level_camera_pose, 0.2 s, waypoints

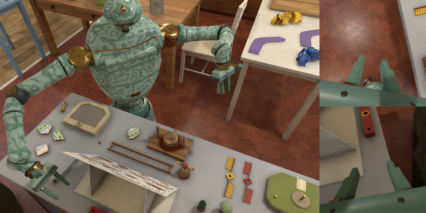R -414 934 399, 64 71 -30, -42 0 -91, 54. L 323 806 860, 22 94 -27, -78 0 -62, 30. Base. Camera 1008, -1 73 68, 100 1 0
R396734350564571470458500409054 L581702465522594473422500438030 B500500500

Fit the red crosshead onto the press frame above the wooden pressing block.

R407737344563571470458500409054
